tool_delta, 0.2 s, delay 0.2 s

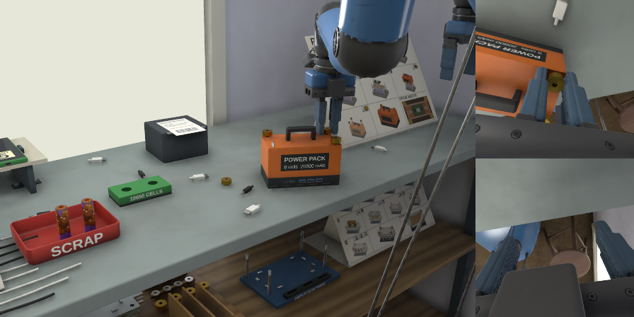R 541 228 1189, 0 100 0, 80 0 60, 94. L 192 314 1005, 0 100 0, 98 0 20, 21. Base. Camera 417, 0 36 93, 100 0 0

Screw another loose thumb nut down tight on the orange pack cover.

R500500500 L499500500500500500512 B500500500
